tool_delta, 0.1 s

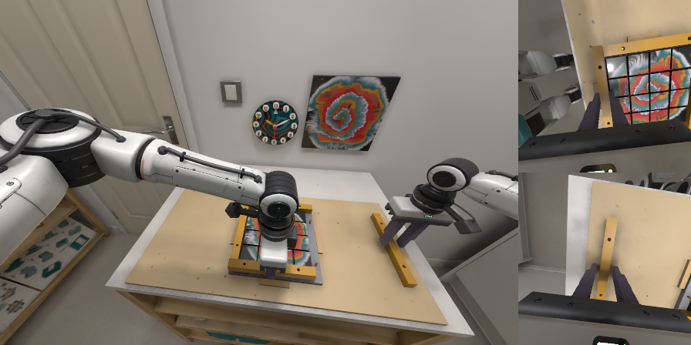R 403 485 283, 0 100 0, -99 0 12, 38. L 31 461 203, 0 100 0, 10 0 99, 21. Base. Head 0 38. Camera 1368, 0 61 79, 100 0 0

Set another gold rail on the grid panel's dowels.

R500500500 L500500503500500500491 B500500500 E499500
